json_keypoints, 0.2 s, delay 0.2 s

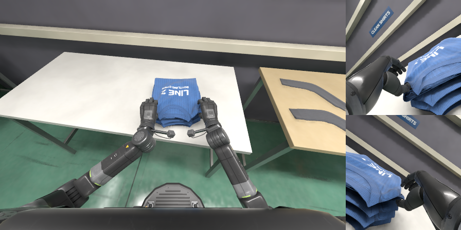R 509 -143 99, 71 8 -70, 70 3 71, 37, tips 15 20 124, 21 72 125, 4 73 125, -12 73 122, -28 75 109. L 494 90 110, 71 -3 -70, -70 -2 -71, 37, tips 15 -21 124, 21 -73 126, 4 -73 125, -13 -73 122, -28 -75 110. Base. Head 0 52. Camera 74 0 613, 60 0 -80, 0 -100 0
{"right": {"points": [424.0, -151.9, 183.3, 488.8, -143.6, 78.8, 529.0, -142.1, 119.4], "thumb": [15.4, 20.4, 124.4], "index": [20.8, 72.5, 125.3], "middle": [4.3, 72.8, 125.3], "ring": [-12.1, 73.2, 121.6], "little": [-27.6, 75.3, 109.2]}, "left": {"points": [408.7, 93.5, 194.4, 473.9, 89.5, 89.8, 513.8, 90.8, 130.0], "thumb": [15.3, -21.2, 123.9], "index": [21.0, -72.7, 125.5], "middle": [3.8, -72.9, 125.2], "ring": [-12.9, -72.9, 122.0], "little": [-27.8, -74.6, 109.7]}, "base": [0.0, 0.0, 0.000], "head": [0.002, 0.906]}

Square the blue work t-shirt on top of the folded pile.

{"right": {"points": [411.4, -160.1, 182.3, 476.2, -151.8, 77.6, 516.5, -150.3, 118.4], "thumb": [15.4, 20.7, 124.4], "index": [20.8, 72.8, 125.3], "middle": [4.1, 73.0, 125.3], "ring": [-12.1, 73.3, 121.6], "little": [-27.2, 75.4, 109.1]}, "left": {"points": [394.3, 97.6, 196.0, 459.5, 93.6, 91.5, 499.5, 94.9, 131.7], "thumb": [15.2, -21.3, 123.9], "index": [21.0, -73.0, 125.6], "middle": [3.9, -72.5, 124.9], "ring": [-12.8, -72.9, 122.0], "little": [-27.8, -74.7, 109.7]}, "base": [0.0, 0.1, 0.000], "head": [0.002, 0.905]}
